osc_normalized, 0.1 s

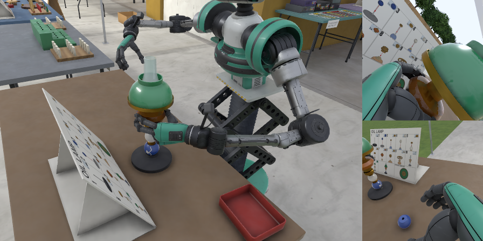R 475 -170 203, -28 64 -72, 92 40 0, 72, tips 15 3 124, 21 90 125, 4 90 125, -12 91 122, -27 92 108. L 517 238 187, 19 -98 -2, -98 -19 0, 84, tips 17 4 126, 24 -96 126, 6 -96 126, -10 -40 59, -21 -40 54. Base. Camera 711 898 618, -34 -76 -55, -92 38 5

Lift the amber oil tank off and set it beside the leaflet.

[0.000, 0.000, 0.000, 0.000, 0.000, 0.000, -0.51, 0.000, 0.000, 0.000, 0.000, 0.000, 0.000, 0.000, 0.000, 0.000, 0.000, 0.000, 0.000, 0.000, 0.000, 0.000, 0.000, 0.003, 0.003, 0.001, -0.001, 0.148, -0.45, -0.006, 0.002, 0.003, 0.000, 0.000, 0.000, 0.000, 0.000, 0.000, 0.000, 0.000, 0.000, 0.000, 0.000, 0.000, 0.000, 0.000, 0.000]
